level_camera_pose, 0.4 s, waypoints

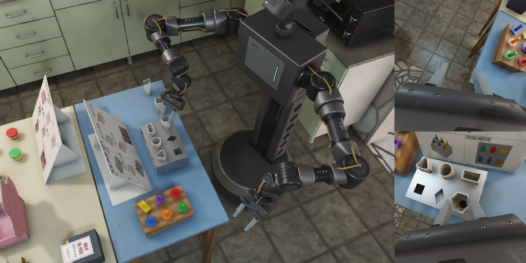R -125 1371 1040, -36 81 -47, -79 0 61, 40. L 197 1315 509, -47 81 -35, -59 0 80, 57. Camera 1501, 2 82 58, 100 -2 0
R469843510464581453421500561040 L549829377453581465441500580057

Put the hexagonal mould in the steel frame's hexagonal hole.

R469852510464581453421500561029
